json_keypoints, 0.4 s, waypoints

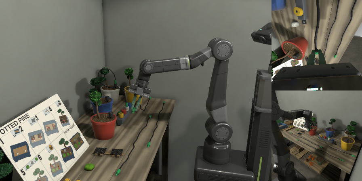R 496 117 144, 24 27 -93, -95 -15 -28, 11. Base. Camera 131 1424 692, 25 -92 -32, -97 -26 -1
{"arm": {"points": [467.0, 85.2, 256.3, 510.4, 119.5, 148.7, 480.7, 114.9, 139.8]}, "base": [0.0, 0.0, 0.000]}

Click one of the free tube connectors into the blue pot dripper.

{"arm": {"points": [515.7, 71.0, 305.2, 561.4, 74.8, 193.9, 544.6, 65.5, 188.5]}, "base": [0.0, 0.1, 0.000]}
